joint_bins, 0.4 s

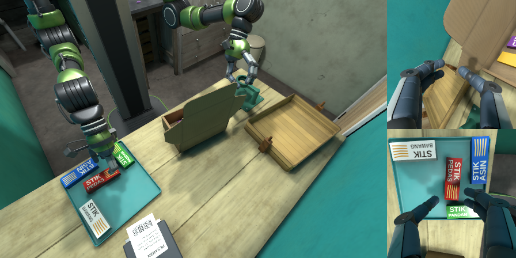R joints 2 8 95 -1 -61 159, 591 -276 871, 5 -25 -97, -97 -23 1, 47, tips 0 -33 145, 12 32 147, -12 31 146. L joints 15 11 105 34 -105 -1, 638 231 1008, 81 -32 -49, -59 -38 -71, 26, tips 0 22 146, 12 -21 146, -12 -21 146. Torso joints 673. Base. Camera 926 -194 1413, -45 35 -82, 56 82 5

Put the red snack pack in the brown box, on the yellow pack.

135 131 122 120 130 141 96 128 128 128 128 128 128 128 128 128 128 128 128 128 128 128 53 128 128 128 128 128 128 128 128 128 128 128 128 128
